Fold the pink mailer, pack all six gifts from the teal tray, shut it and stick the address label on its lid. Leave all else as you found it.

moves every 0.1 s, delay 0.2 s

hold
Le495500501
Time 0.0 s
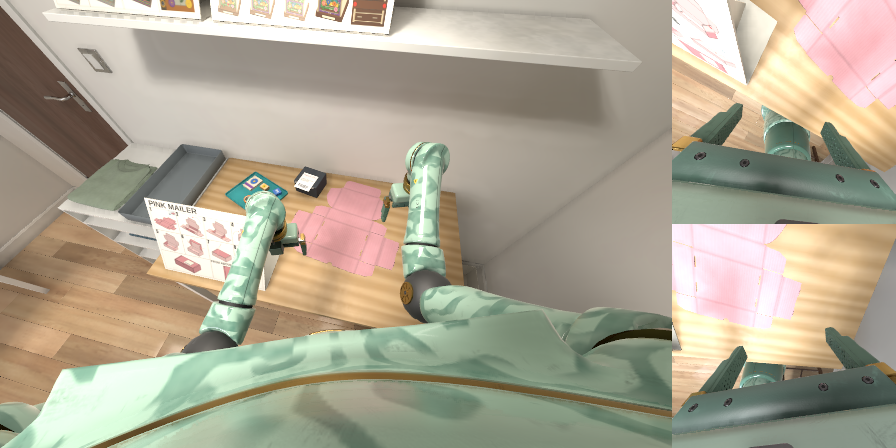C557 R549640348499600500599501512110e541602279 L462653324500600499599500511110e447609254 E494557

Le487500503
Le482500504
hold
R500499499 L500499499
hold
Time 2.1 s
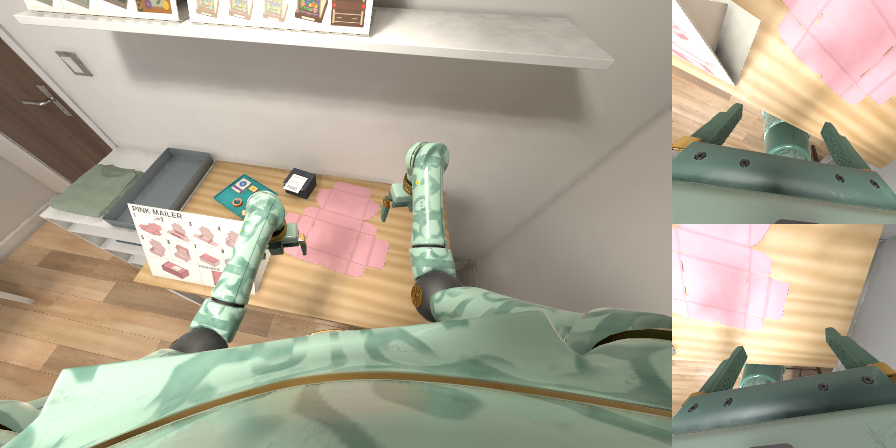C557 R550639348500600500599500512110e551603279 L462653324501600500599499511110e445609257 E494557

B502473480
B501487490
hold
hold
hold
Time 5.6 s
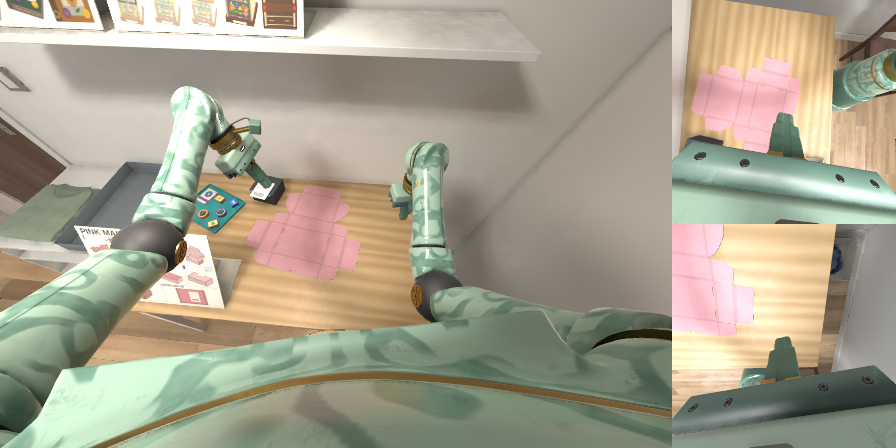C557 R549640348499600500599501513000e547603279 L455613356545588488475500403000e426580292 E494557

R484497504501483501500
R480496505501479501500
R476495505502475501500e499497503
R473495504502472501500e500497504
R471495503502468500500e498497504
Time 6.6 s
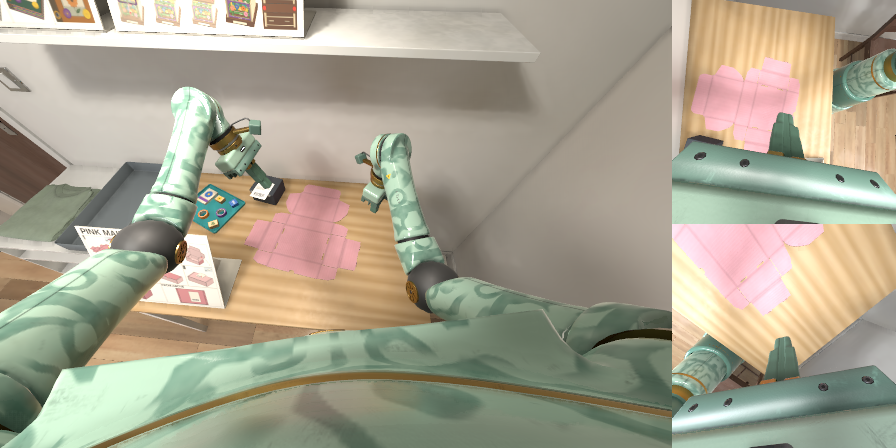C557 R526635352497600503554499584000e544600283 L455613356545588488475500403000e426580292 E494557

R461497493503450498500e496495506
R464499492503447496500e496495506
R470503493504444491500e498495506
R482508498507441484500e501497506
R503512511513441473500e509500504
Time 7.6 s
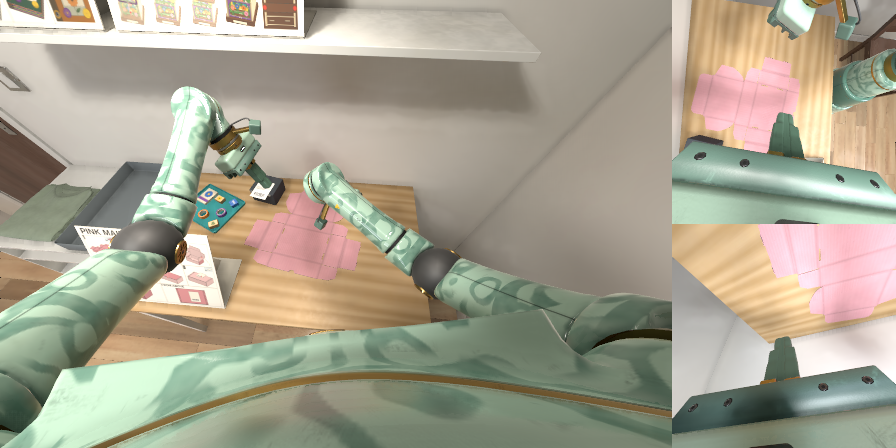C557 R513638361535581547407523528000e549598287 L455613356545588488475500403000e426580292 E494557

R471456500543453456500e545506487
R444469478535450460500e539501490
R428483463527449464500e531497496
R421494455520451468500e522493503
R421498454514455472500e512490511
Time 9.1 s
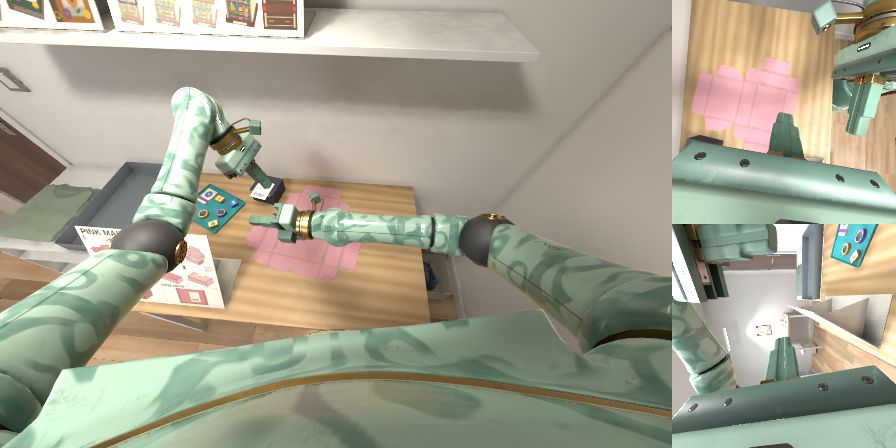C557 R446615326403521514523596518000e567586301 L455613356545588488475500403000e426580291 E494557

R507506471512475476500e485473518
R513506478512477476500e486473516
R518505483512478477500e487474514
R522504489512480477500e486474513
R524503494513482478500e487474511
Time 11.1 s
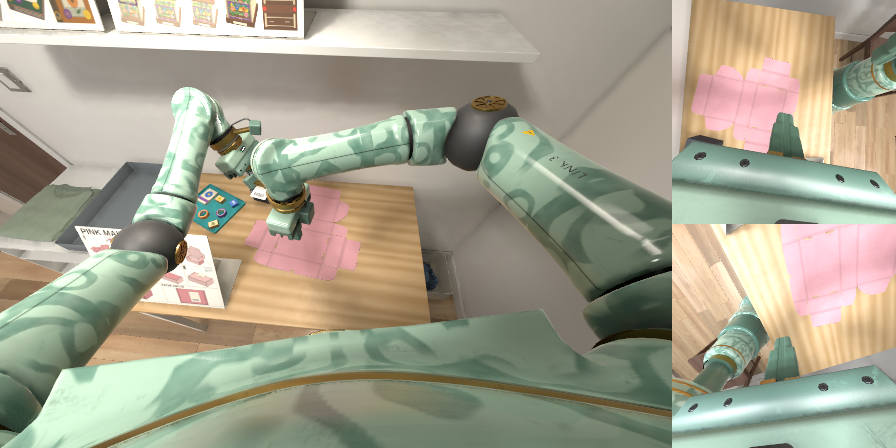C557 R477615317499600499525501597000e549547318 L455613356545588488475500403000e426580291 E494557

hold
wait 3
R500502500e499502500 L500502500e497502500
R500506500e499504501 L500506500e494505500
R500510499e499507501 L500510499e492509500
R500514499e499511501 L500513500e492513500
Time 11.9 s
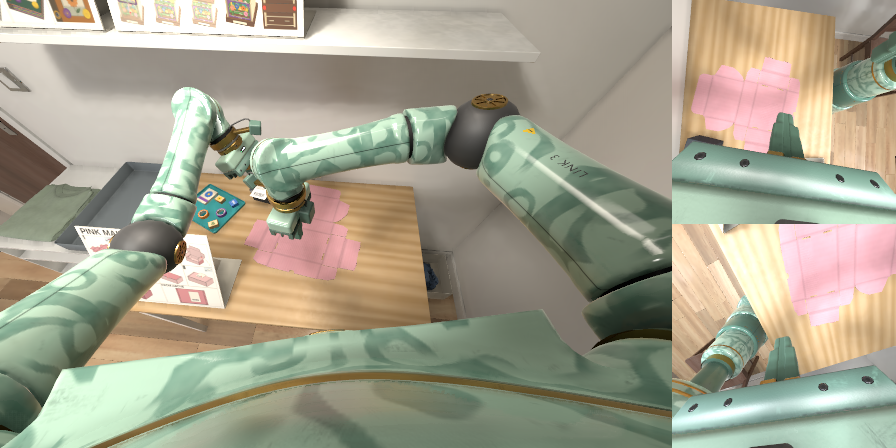C557 R477615318500600500525500597000e549546318 L455613356545588488475500403000e426579292 E494557

R500518499e499515502 L500518500e492517501
R500521500e499519502 L500522500e492520501
R500524500e499521502 L500525500e494522500
R500527500e499523502 L500527499e495522500
R501524499e499521502 L500524499e495521500
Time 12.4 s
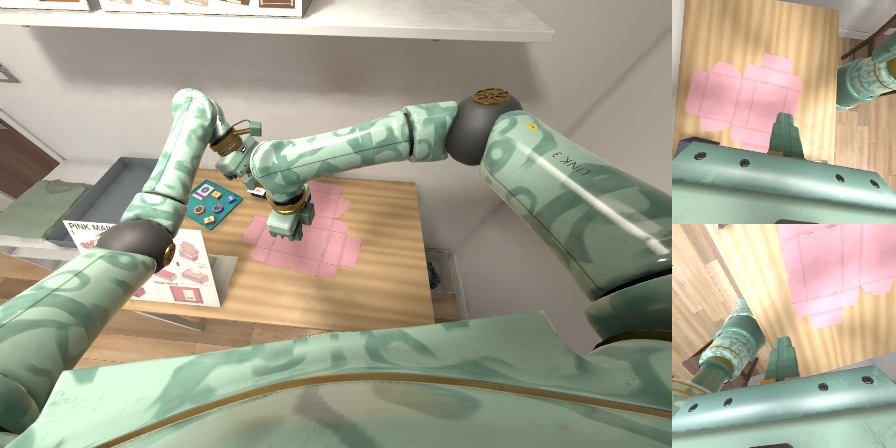C557 R477615317500600500525500597000e549545318 L455613355545589488475500403000e422579291 E494557

R501520499e499519502 L500520499e495520501
R500518500e499518503 L500518500e495520501
R500519500e499519503 L500519500e495520501
R500519500e499519503 L500519500e495520501
R500521500e499520503 L500521499e495521501
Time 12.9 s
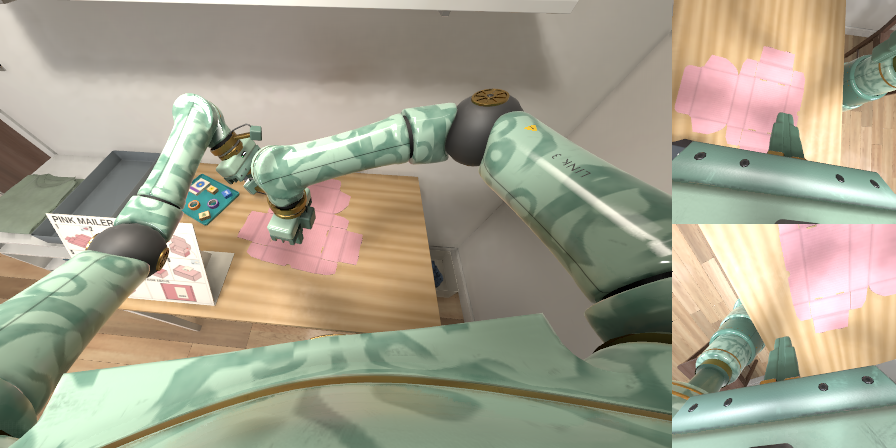C557 R477617316500600500525500597000e549545318 L455615354545589488475500403000e419579290 E494557

R500521499e499519503 L501520499e495521501
R500520499e499519503 L501520499e495521502
R500519499e499519503 L500519500e495520502
R500519500e499519504 L500520500e495520502
R500519500e499519504 L500519499e495520502
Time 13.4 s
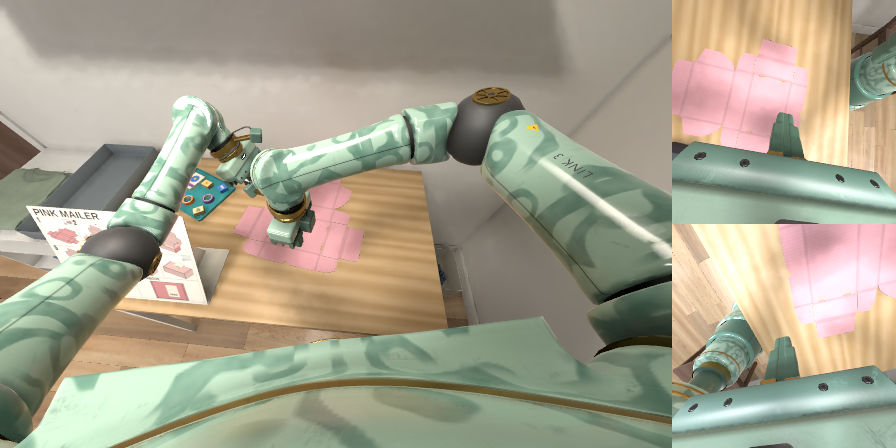C557 R478617313500600500525500597000e548544317 L456615352545589488475500403000e417578288 E494557

R501520499e499519504 L500519499499500499500e495520502
R501520499e499519504 L500519500e494520502
R500521500e499520504 L500522500500500500500e494522502
R500521500e498520505 L500522499e494523501
R500521500e498520505 L500522499e494522501
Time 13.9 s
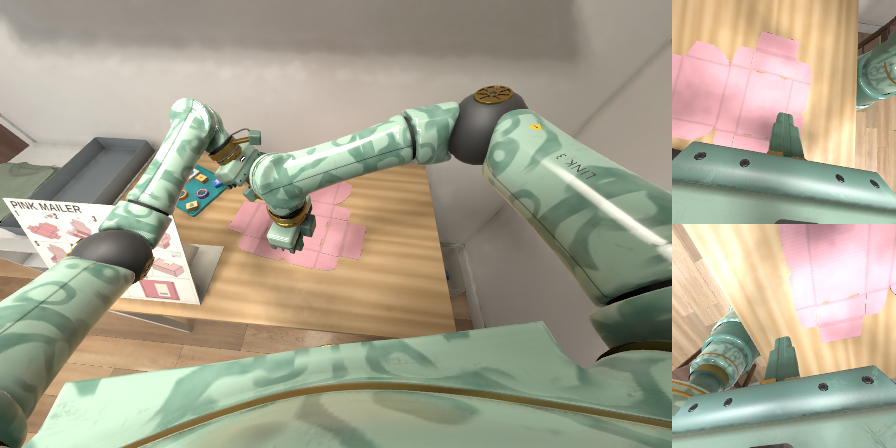C557 R478617311500600500525500597000e549543317 L456615349546588488475499403000e414578286 E494557

R500520499e499520505 L500520499e494521502
R500519499499500500500e499519505 L501519499e494520503
R500520499e498519505 L500519500e493520503
R500521500e498519505 L500520500e493521503
R500521500e498520506 L500520500e493521503
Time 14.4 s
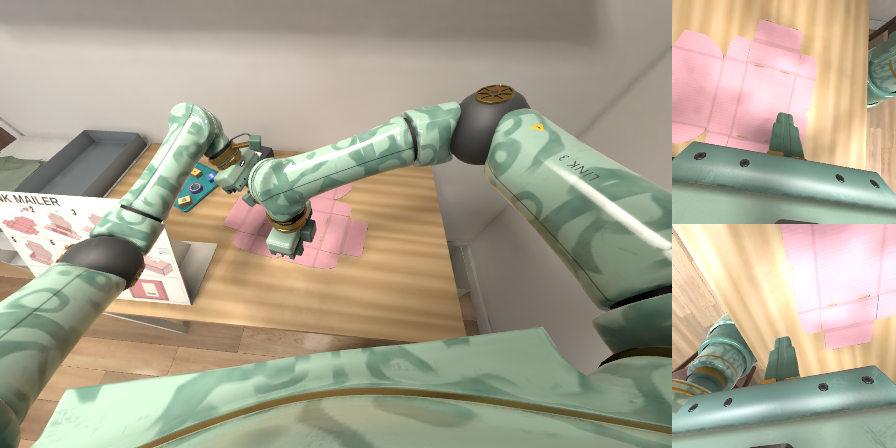C557 R478617308500600499525501597000e548543316 L456615346545588488475499403000e411580284 E494557

R500519500e499519506 L500520499e493521503
R500519499e498519506 L500520499e492520503
R500520499e498518506 L501520499e492520503
R501521499e498519506 L500520499e492520503
R500519500e498517507 L500519500e492519504
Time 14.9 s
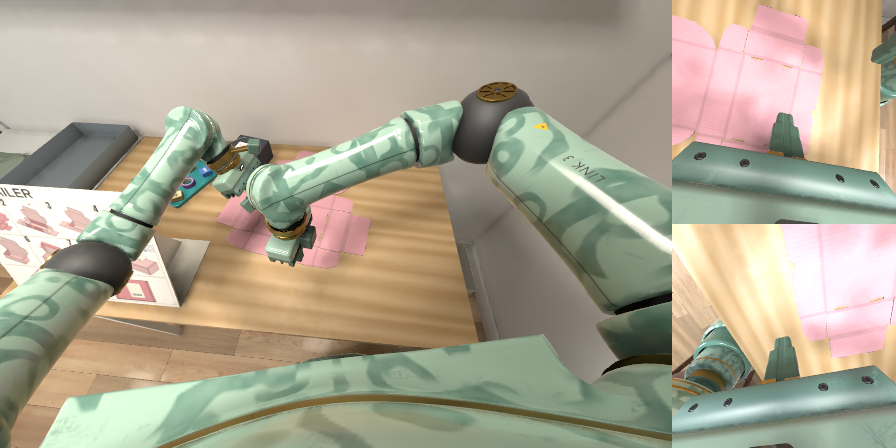C557 R479616304500600499525501597000e548542316 L457615343545588488475500403000e408580282 E494557

R500518500e498517507 L500518500e491518504
R500517499e497516507 L500517499e490517504
R500514499e497513507 L500514499e489516505
R500510499e497508506 L500510499e491510504
R500506500501500500500e498503503 L500505499e493504503
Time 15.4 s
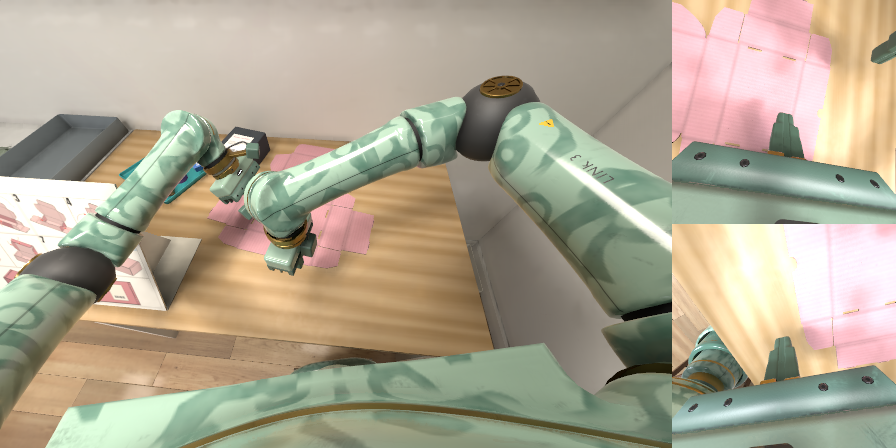C557 R479615299500600499525501597000e548539314 L457614337545588488475500403000e404577278 E494557

Re498499501 Le496498501
hold
hold
L501501500
hold
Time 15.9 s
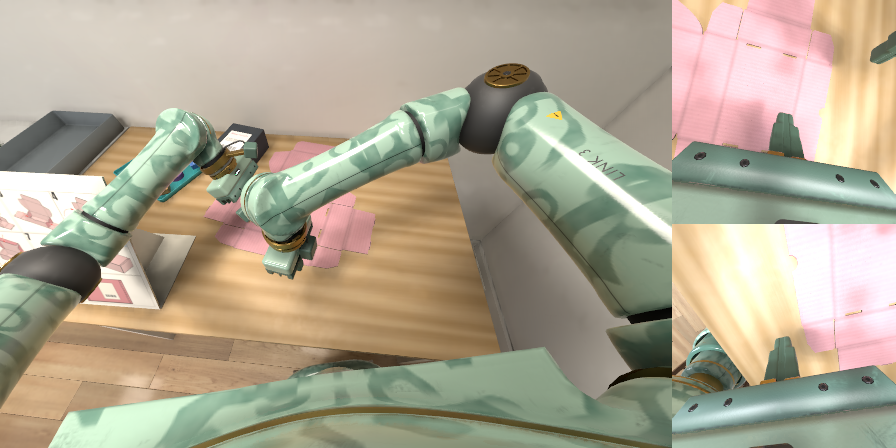C557 R479614298500600500525500597000e547537314 L457612336545588488475500403000e401576278 E494557

L502502503
L509509518
R498497501 L516517534
R489484505 L520520541501500500500
R476473510 L518519537
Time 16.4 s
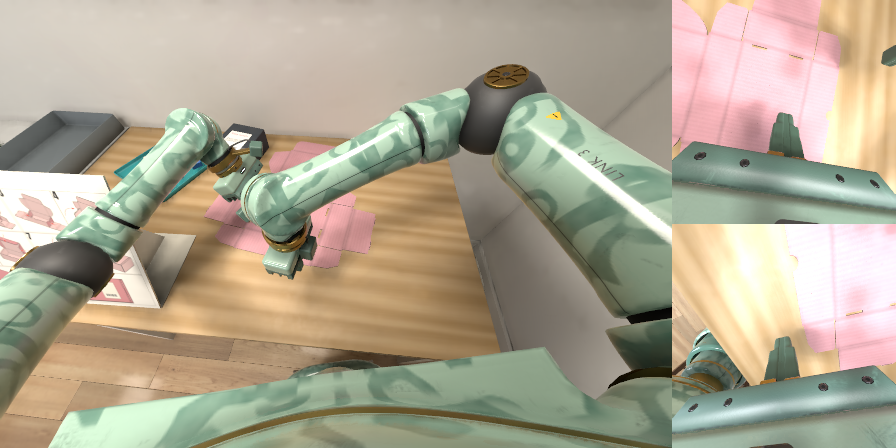C557 R479614298500600500525500597000e547537314 L459614339546588488475500403000e404576280 E494557

R461473516 L511511522
R453486519
R455514519
R463539515 L499500500501500500500
R474548511
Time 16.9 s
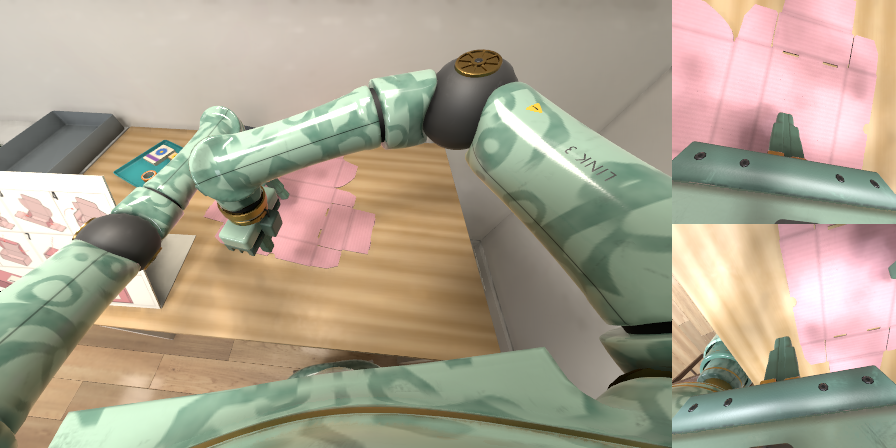C557 R462605305500600500525500597000e535533311 L466621353546588488475500403000e421573290 E494557

R483541508501500500500
R492524504
R497509501
hold
hold
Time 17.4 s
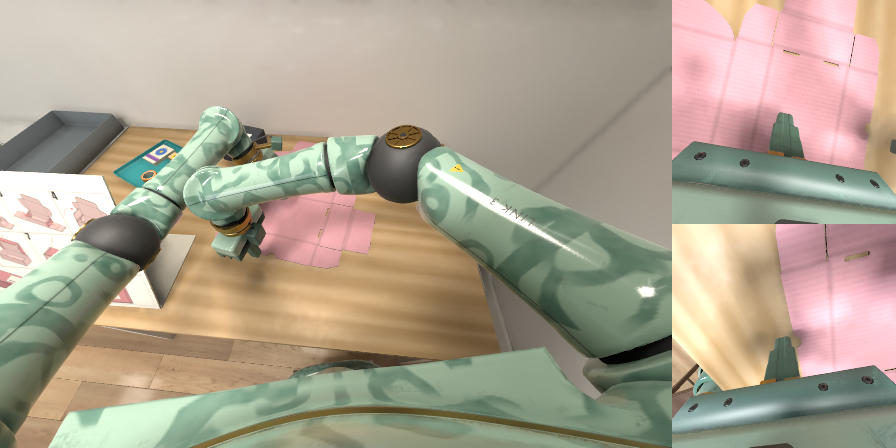C557 R452623309501600499525500597000e521548304 L466621353546588488475500403000e420573290 E494557

R500512500 L500510500500501500500
R499522501 L500520501
R499521501500500501500 L501521500
R500514501 L500514500
R500508500 L500509499500500501500
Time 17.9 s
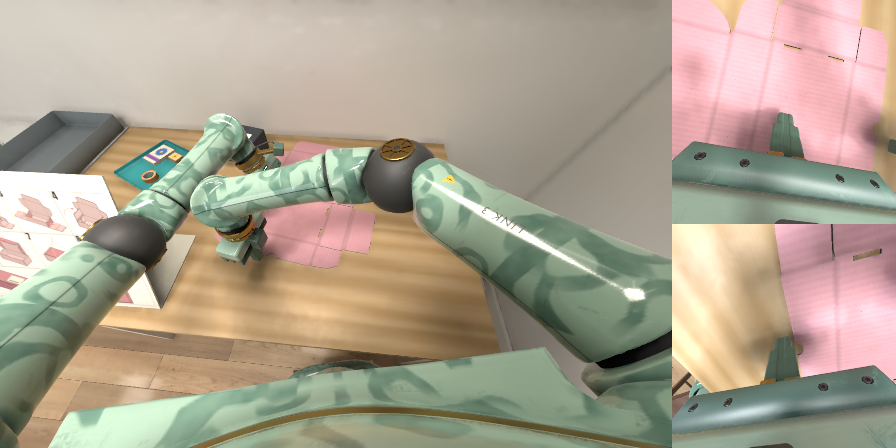C557 R451629310500600500525500597000e520552303 L466626353546588488474500404000e422574290 E494557

R500505501 L500506500
R500503502 L500506500
R501502503 L500505500
R501502504
R502502506
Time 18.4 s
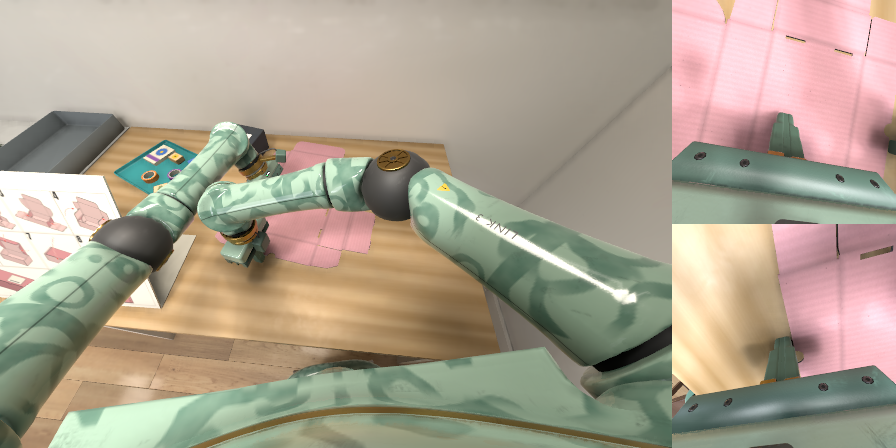C557 R451632310500600500525500597000e520555302 L466630354545588488474500404000e424575290 E494557

hold
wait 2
R501501503 L500506499
R501500504 L500507500
R501500503
hold
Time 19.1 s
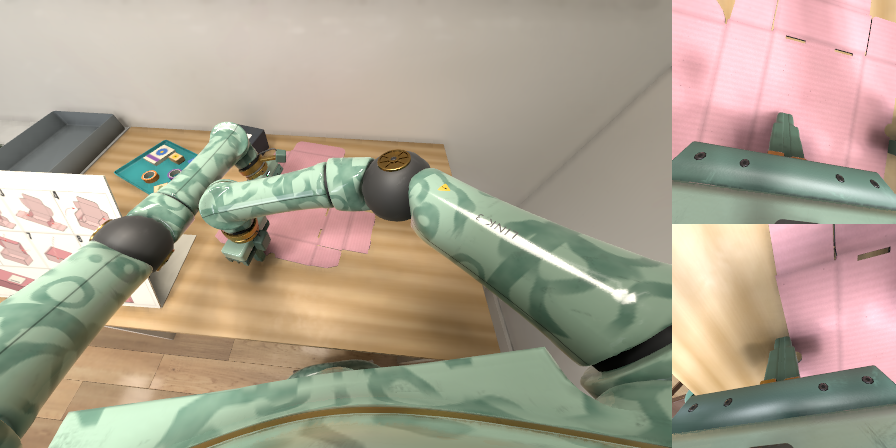C557 R451632312500600500525501597000e520555302 L466630354545588488474500404000e425575290 E494557

L500507499
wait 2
R501500503
R501500504
R502496505
R502492505
R502487506
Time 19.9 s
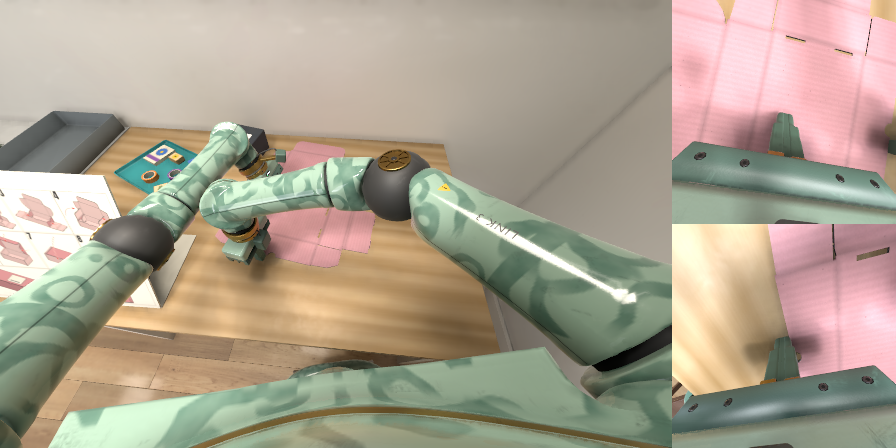C557 R451632312499600499525501597000e520555302 L466630354546588488474500404000e425574291 E494557

R502485507
R502484509
R504486508
R511494497
R519505484
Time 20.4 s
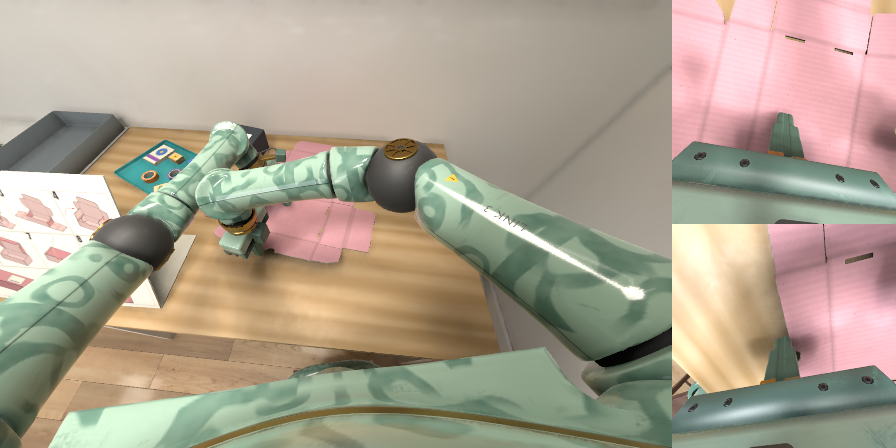C557 R452626313499600499525501597000e521552304 L466630354546588488474501404000e425574291 E494557

R524514481
R526518488
R528515494
R526509497e522499508
R517503500e514496506
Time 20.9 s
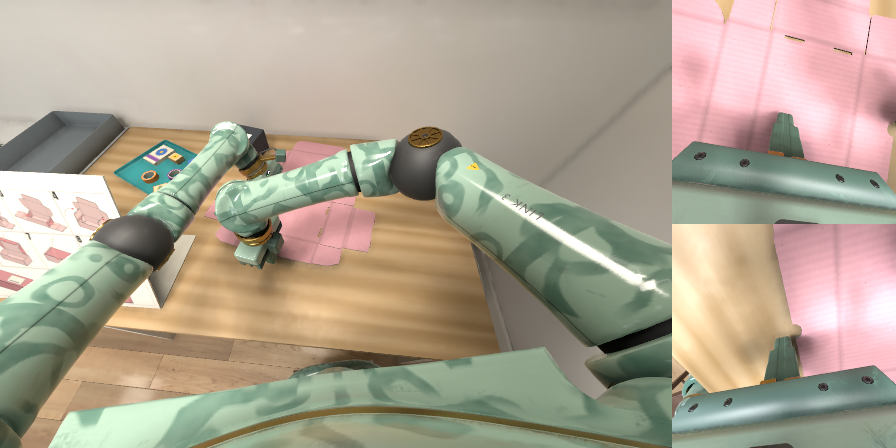C557 R461629308499600500525500597000e531552308 L466630354546588488474501404000e425574290 E494557

R507500503
R502493505
R501486505
R501483507
R502483510
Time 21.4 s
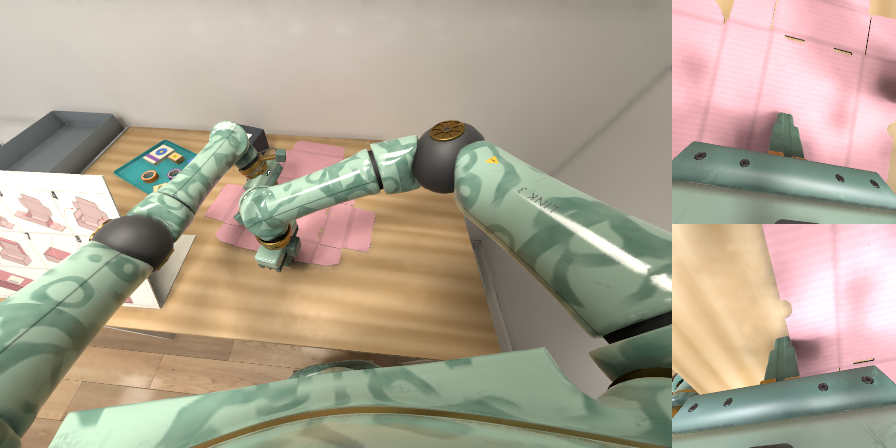C557 R469631308500600500525500597000e537550311 L466630354546588488474501404000e425574290 E494557

R503484515
R504488519501500500500
R505491524
R506492528
R507494531
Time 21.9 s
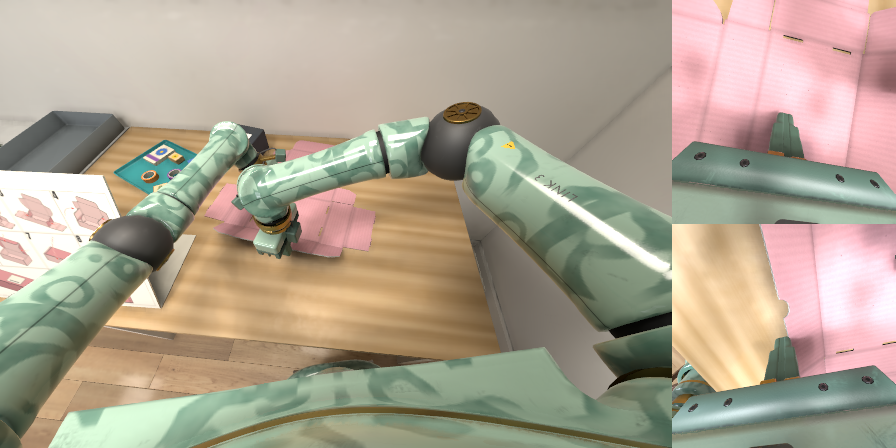C557 R470623311500600499525501597000e540546312 L466630354546588489474501404000e425574290 E494557

R508499533
R508505531
R507511526
R506513522
R505515519
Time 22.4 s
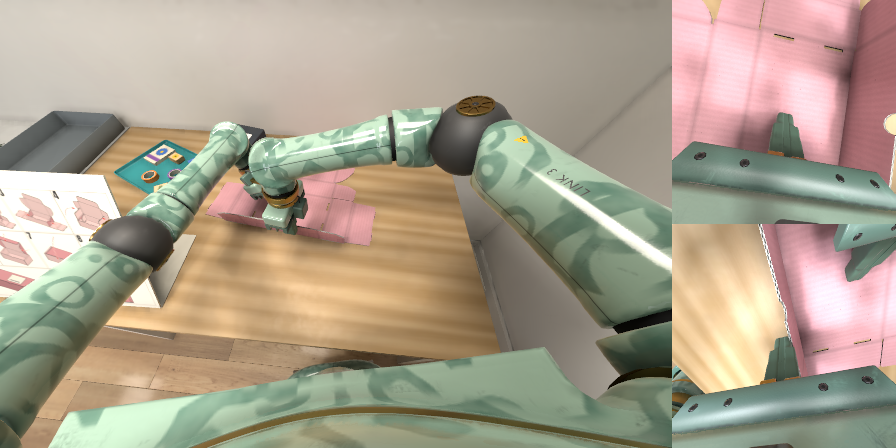C557 R473620325499600499524501597000e542545313 L466630354545588489474501404000e425574290 E494557

R504512512
R502506503
R498497488
R494491475
R492491464
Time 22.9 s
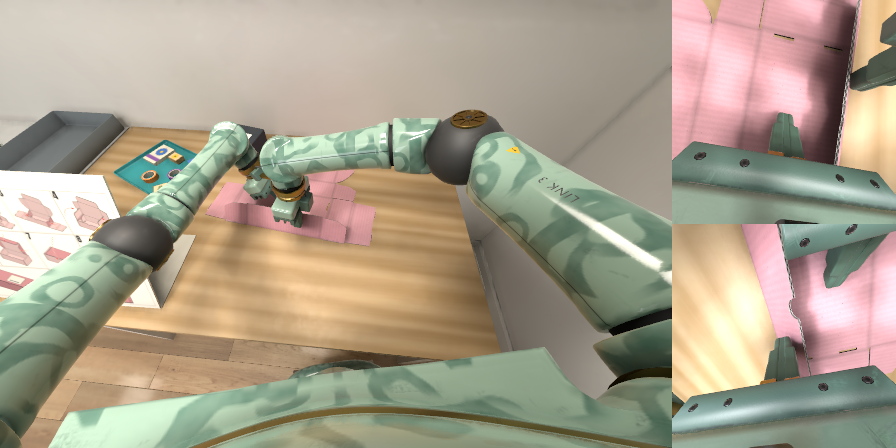C557 R475624331499600500525500597000e542549313 L466630354545588488474501403000e425574290 E494557

R493495458
R507500458500500501500
R523505463500500503500
R536508471500500503500
R540508477500500503500
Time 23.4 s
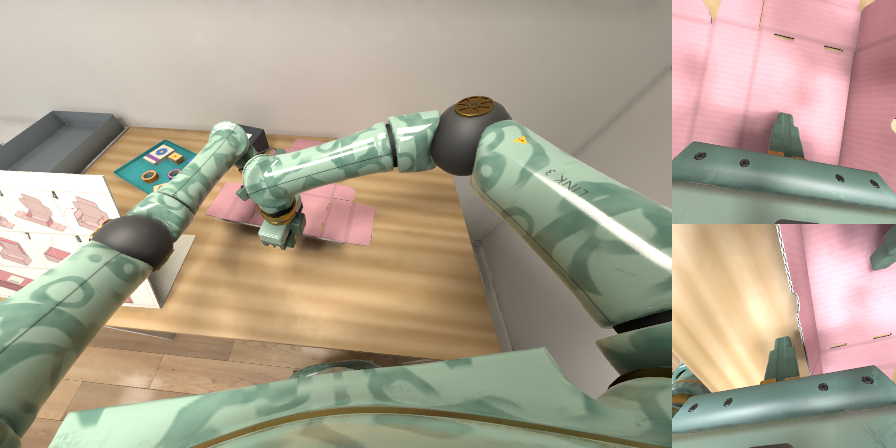C557 R473621313499600501525499597000e544544313 L466630354546588488474501404000e425574290 E494557

R539507481500500503500
R533506485500500503500
R520504491
hold
hold
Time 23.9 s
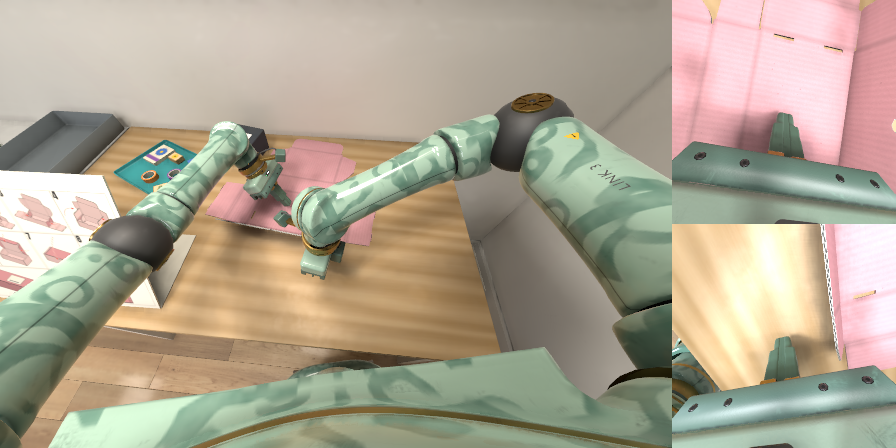C557 R491624302493600502525499597000e563545315 L466630354545588488474500404000e424574290 E494557

hold
hold
hold
R505500514500499500540
R509500528500498500540
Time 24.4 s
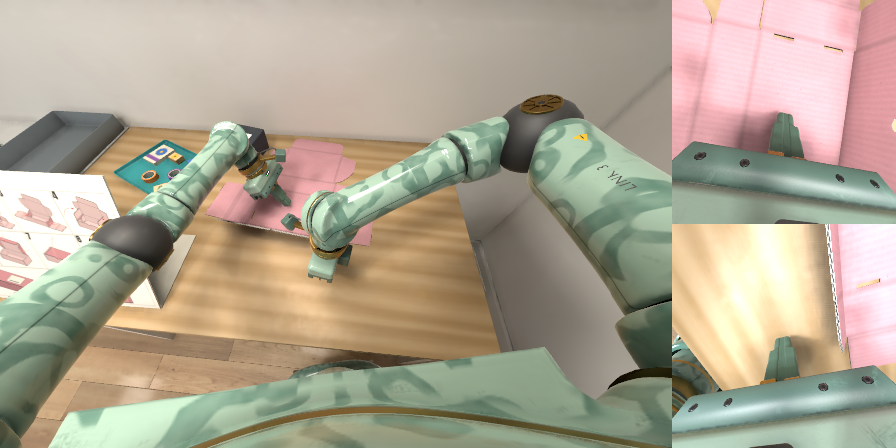C557 R494625300493600502525500597000e564545315 L466630354545588488474500404000e425574290 E494557

R510500536500498500540
R506500536500499500529
R497500536500499499500
R486502534
R474502527
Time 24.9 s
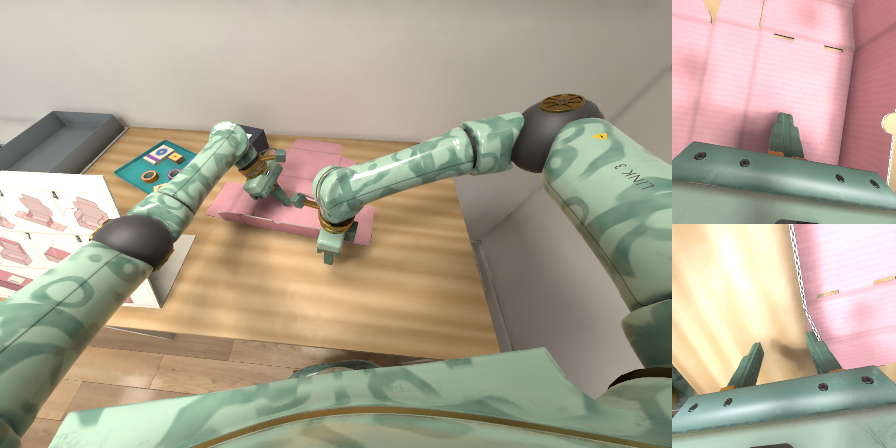C557 R497625315493600502523500597060e569545315 L465630354545588488474501404000e424574291 E494557

R467502519
R465502513
R467500509
R479500504
hold
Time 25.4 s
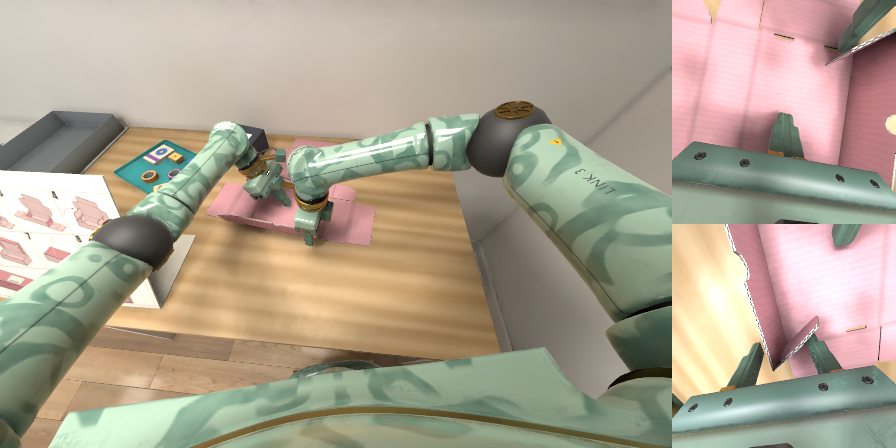C557 R485625326494600501522500598060e556547315 L466630354545588488474500404000e424574290 E494557

R499500501
hold
hold
R500500500500500501460
R500500500500500500460
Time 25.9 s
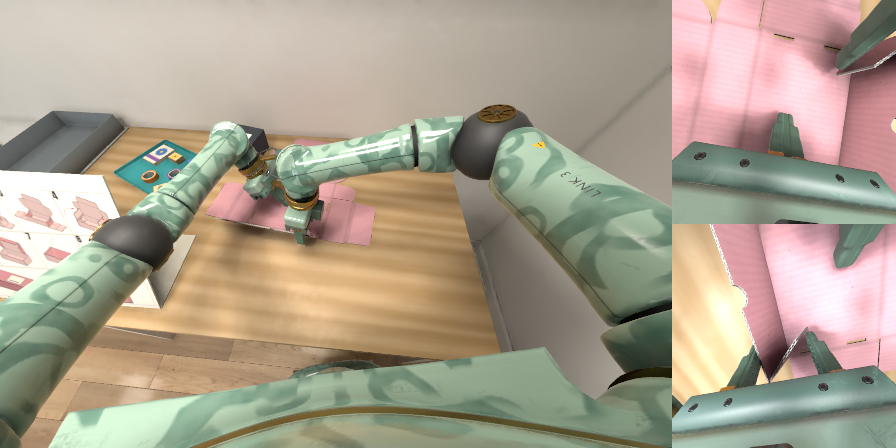C557 R480625327494600502522500598060e551548314 L466630354545588488474500404000e425574290 E494557

R500501501500500500460
R500501501500500500490
R500500501500500500491
R500500499499500500494
R500500499499500500495
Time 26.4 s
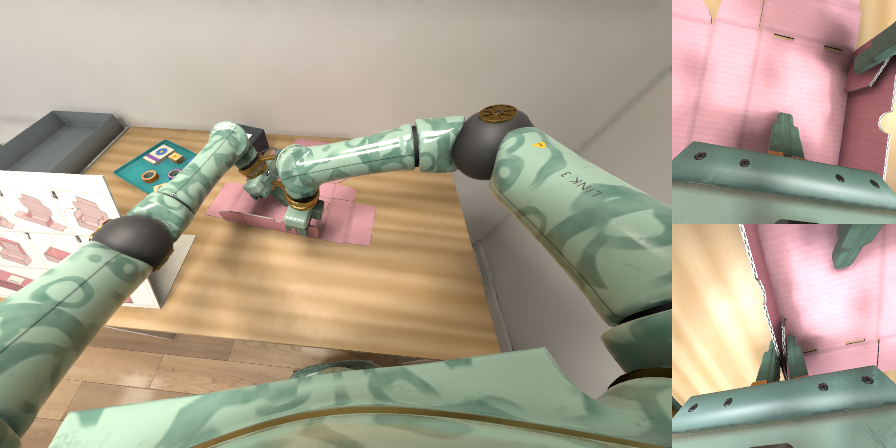C557 R480625327493600502522499598011e552548314 L466630354545588488474500404000e425574290 E494557

hold
L500505499500500502500
L498494501501499507500
L497482503503498512500
L496472505504498514500
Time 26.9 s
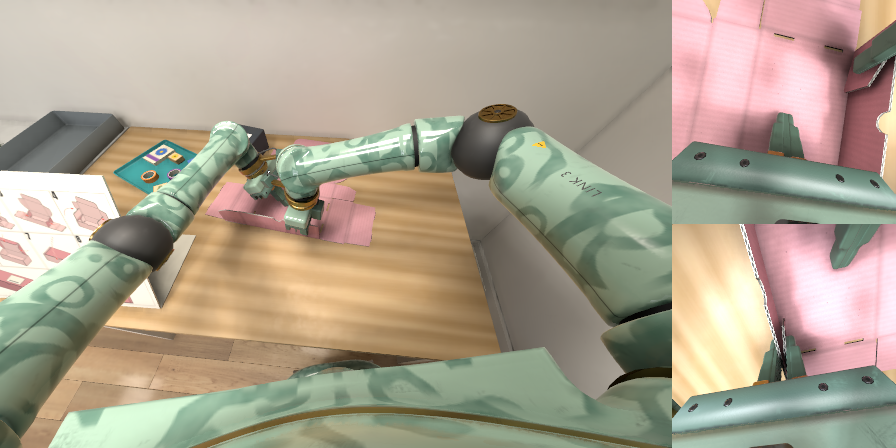C557 R480625328494600503523499597008e551548314 L466630354544589488474500403000e425574290 E494557

L495472505504498514500
L497482503502499509500
hold
hold
hold
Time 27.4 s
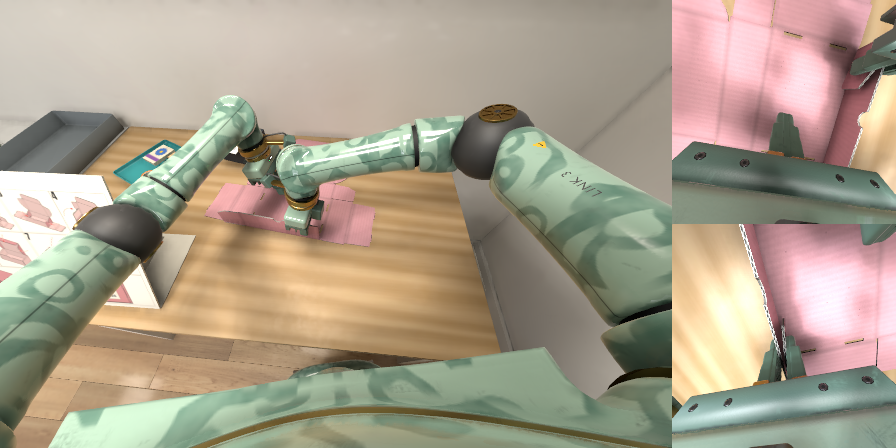C557 R480625327493600502522500598008e551548314 L464619356525597494477500403000e422570292 E494557

R513499496500497500500 L508497492500497500500
R528498492500494500500 L515495484500494501500
R538499489500492500500e538493502 L520494477500492502500
R541500488499491500500 L523494474500492502500
R543500488499491500500 L524494473500492501500
R543500489499492500500 L525494472499491501500
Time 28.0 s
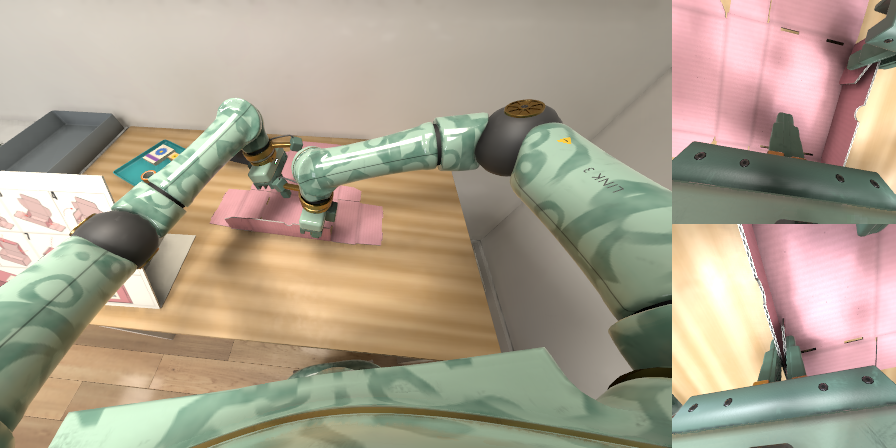C557 R489624324493600502515499599008e561546315 L469617351524597496484500401000e419572290 E494557

R543500488499492500500 L526493471499491502500
R543500488500491499500 L526493470499491502500
R543500488500491499500 L527493469499492501500
R543500488499492500500 L528493468499492501500
R542501488499492500500 L530493468499491502500
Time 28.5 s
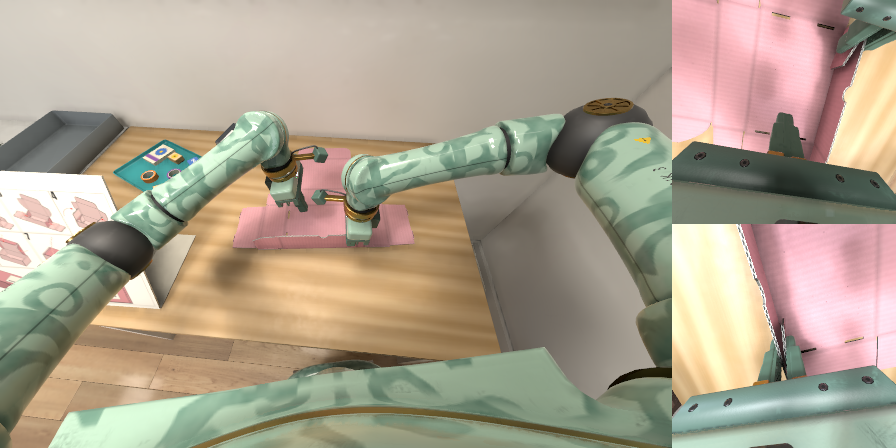C557 R509624319492600500500500600008e583545311 L480614338521598500498500400000e417575288 E494557

R542501488500492499500 L530493468499491502500
R539501489500492499500 L528493470499492501500
R533501491499494499500 L524494473500494501500
R519501494499496499500 L515496484500496501500
R507501498
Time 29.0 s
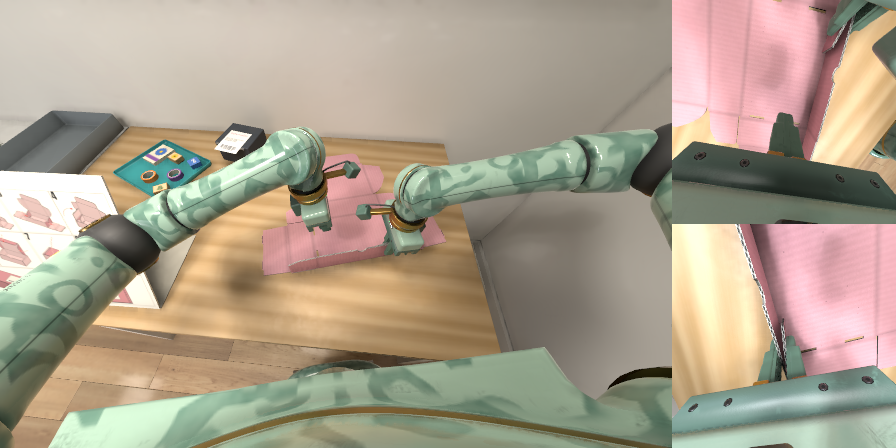C557 R533625313493600500483499598008e604544301 L496611320518598503516500401000e421573290 E494557

R501500500
R500500500 L499500500
L499500496500500500540e500503497
L493500481499500501540e493502496
L486500464499499503540e484498496
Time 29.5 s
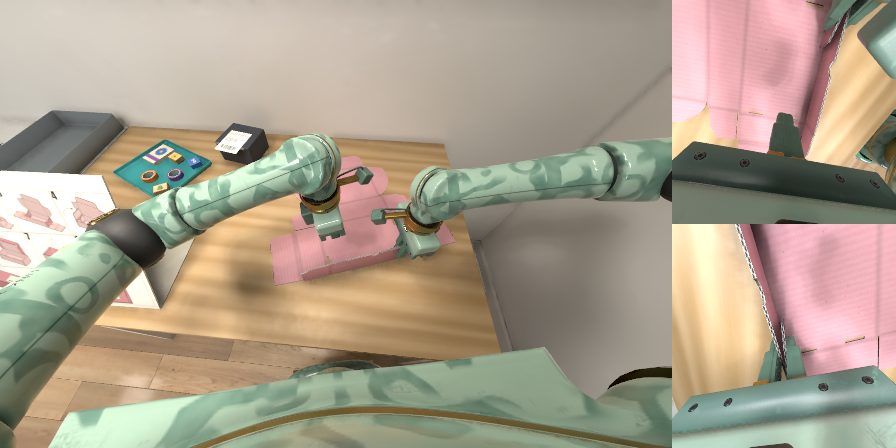C557 R538625311493600499479500598008e609544298 L500610316517599504520500402000e424572291 E494557

L480500449499498505520e479494497
L478502442498498506500e480493497
L480514445498499505500e484503492
L483528457498499504500e488515486
L488535483498499503500e492523482
